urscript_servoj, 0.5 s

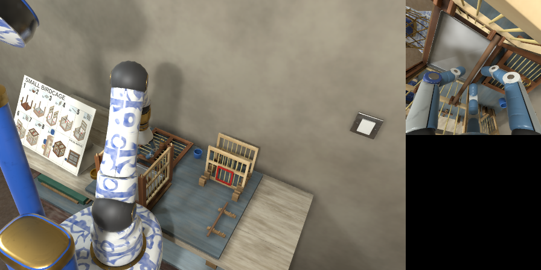R joints -20 30 7 113 -5 38 31, 444 184 153, 0 1 -100, 100 -3 0, 35, tips 0 -26 147, 22 13 147, -22 13 147. Torso joints 585. Base. Camera -366 -392 1107, 71 29 -64, 44 -89 9
servoj([-0.3450, 0.5246, 0.1186, 1.9641, -0.0833, 0.6557, 0.5428])
rq_move(192)
set_thumb([0.000, -0.026, 0.147])
set_index([0.022, 0.013, 0.147])
set_middle([-0.022, 0.013, 0.147])
set_torso([0.585])
set_base([0.000, 0.000, 0.0000])

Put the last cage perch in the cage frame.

servoj([-0.3019, 0.4207, 0.1444, 1.9561, -0.0722, 0.7677, 0.4538])
rq_move(194)
set_thumb([0.000, -0.025, 0.147])
set_index([0.022, 0.012, 0.147])
set_middle([-0.022, 0.012, 0.147])
